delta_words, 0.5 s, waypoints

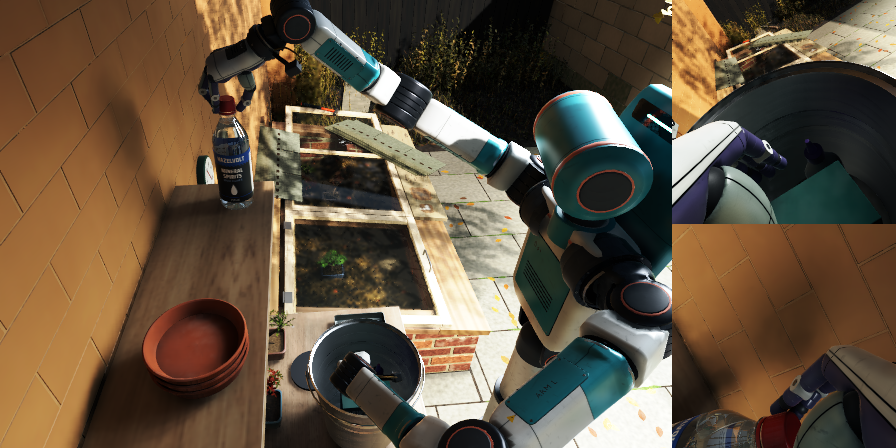R -222 361 837, -27 92 27, -93 -17 -34, 33, tips 15 17 122, 22 64 123, 4 66 123, -12 59 120, -28 61 108. L 70 981 612, 18 98 -4, 9 -5 -99, 75, tips 15 -5 123, 21 -94 122, 4 -97 123, -12 -98 120, -28 -97 101. Camera 1205, 0 62 79, 100 0 0

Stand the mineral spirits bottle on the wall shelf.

R right 2 up 32 near 2 tipaway 0 open 34t500487500i499522500m500523500r500525500l500526497 L down 50 near 2 tipaway 0 open 10t500508499i500497499m500499500r500500500l500501500
